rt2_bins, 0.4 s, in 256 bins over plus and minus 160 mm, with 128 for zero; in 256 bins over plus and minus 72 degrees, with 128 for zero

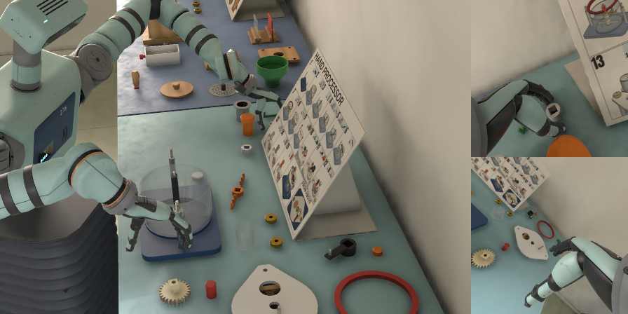R 541 -347 231, 0 0 -100, 91 42 0, 81, tips 13 -10 103, 18 89 104, 3 89 105. L 528 446 16, 22 -29 -93, -79 -62 1, 46, tips 12 -10 104, 20 -68 105, 6 -69 105. Base. Camera 1019 -1280 1082, -28 79 -55, 95 31 -4

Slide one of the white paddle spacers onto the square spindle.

0 128 128 128 128 128 128 0 128 128 128 128 128 128 128 128 128 128 128 128 128 128 128 146 129 123 128 128 132 128 128 132 128 128 128 128
